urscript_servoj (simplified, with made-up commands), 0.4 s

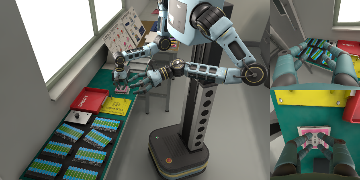R joints 2 -10 -3 85 -10 -88 32, 407 -157 837, -1 0 -100, 88 -47 -1, 12, tips 19 -14 131, 19 14 131, -19 14 131, -19 -14 131. L joints -39 47 -9 143 -35 -40 148, 423 231 1110, 95 -7 -30, -13 -98 -17, 40, tips 19 28 131, 19 -28 131, -19 -28 131, -19 28 131. Torso joints 881. Base. Camera 621 986 1675, -21 -77 -60, -96 29 -3
right: servoj([0.0292, -0.1784, -0.0600, 1.4817, -0.1726, -1.5272, 0.5664])
right: rq_move(229)
right: set_thumb([0.019, -0.014, 0.131])
right: set_index([0.019, 0.014, 0.131])
right: set_middle([-0.019, 0.014, 0.131])
right: set_ring([-0.019, -0.014, 0.131])
left: servoj([-0.6829, 0.8290, -0.1582, 2.4988, -0.6080, -0.6911, 2.5819])
left: rq_move(165)
left: set_thumb([0.019, 0.028, 0.131])
left: set_index([0.019, -0.028, 0.131])
left: set_middle([-0.019, -0.028, 0.131])
left: set_ring([-0.019, 0.028, 0.131])
set_torso([0.881])
set_base([0.000, 0.000, 0.0000])

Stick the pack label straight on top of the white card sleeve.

right: servoj([0.0684, -0.1687, -0.0443, 1.4161, -0.1621, -1.4991, 0.5607])
right: set_index([0.019, 0.014, 0.132])
left: servoj([-0.6729, 0.8295, -0.1643, 2.4950, -0.6030, -0.6940, 2.5785])
left: set_thumb([0.019, 0.029, 0.131])
set_base([0.000, 0.000, -0.0004])
